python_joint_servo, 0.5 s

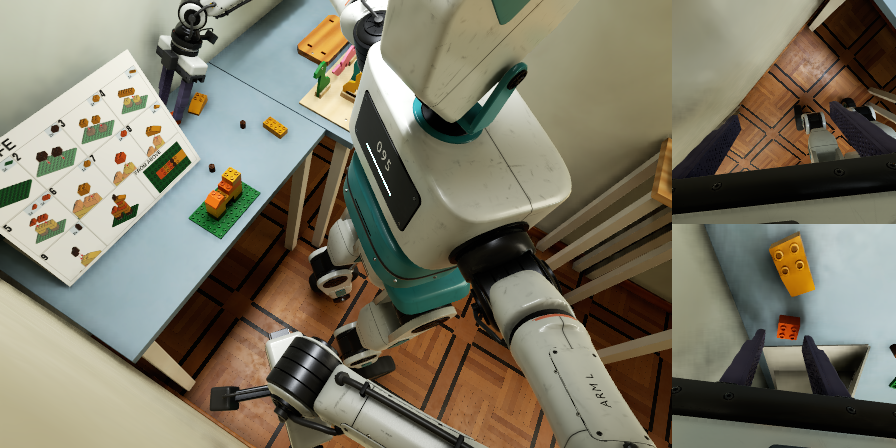R joints 71 89 -100 86 -69 40 -42, 436 -533 47, 39 20 -90, -45 90 0, 53. L joints -30 130 31 126 116 -66 52, 355 261 235, 0 0 -100, 0 -100 0, 128. Torso joints 392. Base. Camera 412 307 927, -29 -40 -87, -93 33 16
right.servo_j([1.234, 1.551, -1.739, 1.508, -1.202, 0.694, -0.733])
right.gripper.move(0.053)
left.servo_j([-0.532, 2.278, 0.547, 2.207, 2.018, -1.151, 0.916])
left.gripper.move(0.128)
torso.move(0.392)
base.move(0.000, 0.000, 0.000)

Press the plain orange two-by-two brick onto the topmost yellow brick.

right.servo_j([1.202, 1.531, -1.757, 1.501, -1.190, 0.643, -0.742])
